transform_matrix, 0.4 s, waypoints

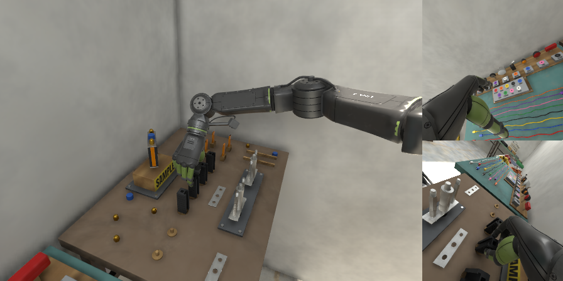R 519 -412 65, 0 0 -100, 23 97 0, 9, tips 15 29 124, 16 62 125, 6 43 72, -10 40 64, -21 39 58. L 512 320 382, 0 0 -100, -100 0 0, 96, tips 15 12 123, 21 -106 124, 4 -106 125, -13 -107 122, -28 -104 102. Base. Camera 401 137 547, 11 -85 -52, -99 -14 3
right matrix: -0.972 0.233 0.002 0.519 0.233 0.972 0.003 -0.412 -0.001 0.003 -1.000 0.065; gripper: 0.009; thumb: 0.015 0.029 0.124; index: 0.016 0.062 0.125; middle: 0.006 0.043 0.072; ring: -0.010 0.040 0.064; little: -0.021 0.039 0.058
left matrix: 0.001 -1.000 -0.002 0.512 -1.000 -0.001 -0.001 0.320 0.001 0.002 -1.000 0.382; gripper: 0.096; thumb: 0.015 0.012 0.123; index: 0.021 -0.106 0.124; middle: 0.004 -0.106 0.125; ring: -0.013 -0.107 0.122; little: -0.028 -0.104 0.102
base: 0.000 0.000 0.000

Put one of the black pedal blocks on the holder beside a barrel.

right matrix: -0.970 0.242 0.002 0.518 0.242 0.970 0.003 -0.412 -0.002 0.003 -1.000 0.091; gripper: 0.000; thumb: 0.017 0.049 0.118; index: 0.019 0.043 0.118; middle: 0.006 0.043 0.068; ring: -0.010 0.040 0.060; little: -0.020 0.040 0.055
left matrix: 0.000 -1.000 -0.001 0.512 -1.000 0.000 -0.001 0.320 0.001 0.001 -1.000 0.382
base: 0.000 0.000 -0.001
